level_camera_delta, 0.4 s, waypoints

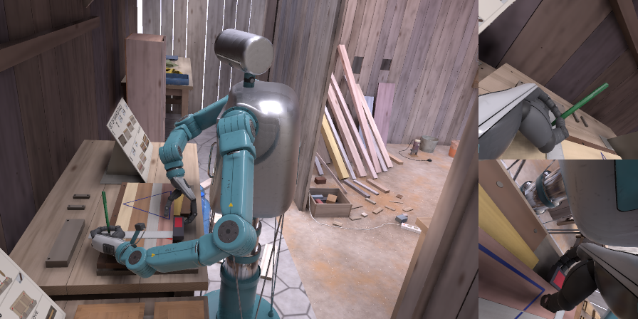R -152 726 1092, -31 82 -49, 95 26 -16, 58, tips 15 10 124, 21 83 125, 5 84 125. L -349 706 975, -22 11 97, 97 -6 23, 0, tips 18 -37 107, 19 -54 108, 6 -45 62. Base. Camera 788, 4 41 91, 100 -9 0

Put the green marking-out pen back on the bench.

R497500500500500500485t500500500i500499500m500491499 L478483527484486500500t502481489i504518486m500500500 B500500500
